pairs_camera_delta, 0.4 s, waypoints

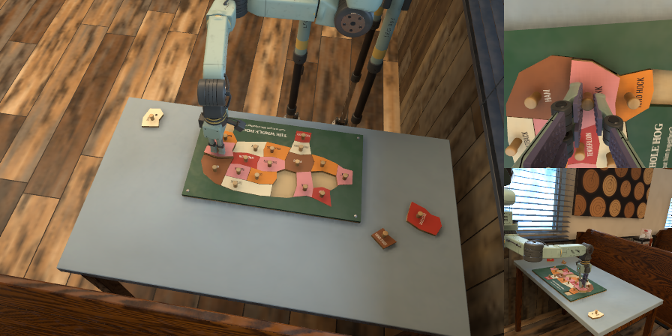R -102 -68 1227, 0 51 86, 23 -84 50, 12. Base. Camera 1069, 0 -51 -86

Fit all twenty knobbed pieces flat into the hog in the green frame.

position x=+0 y=+5 z=+8 grip=-4 | base forward=+0 left=+0 turn_left=+0.0
